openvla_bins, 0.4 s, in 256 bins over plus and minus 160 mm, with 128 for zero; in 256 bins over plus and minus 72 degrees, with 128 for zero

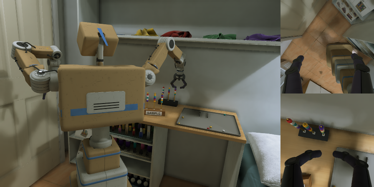R 318 -43 1611, 3 81 58, 98 10 -18, 26, tips 0 -22 130, 0 21 131. L -583 23 1322, -5 97 25, 91 -6 41, 126, tips 0 75 146, 0 -74 147. Base. Camera 521, 5 -97 -25

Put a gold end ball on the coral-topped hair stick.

130 173 75 126 177 139 54 128 128 128 128 128 128 128 128 128 128 128 128 255 128 128 128 128 128 128 128 128 128
